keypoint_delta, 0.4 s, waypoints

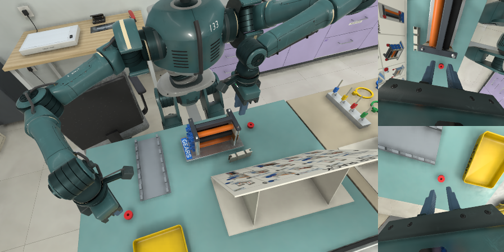R -246 536 135, 0 100 0, 68 1 -73, 27. L 143 494 443, 1 100 0, -24 0 97, 29. Base. Camera 661, -6 80 60, 100 7 0

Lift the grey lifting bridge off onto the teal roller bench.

R500471499520500512480500490 L387493459499501500498501500 B500500500
